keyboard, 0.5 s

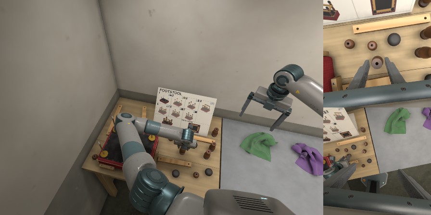R 450 660 488, 0 100 0, 82 0 -57, 128. L 174 1101 579, 6 97 25, 97 0 -24, 48. Base. Camera 1176, 2 76 64, 100 -3 0

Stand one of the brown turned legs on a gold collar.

L> r13 x48
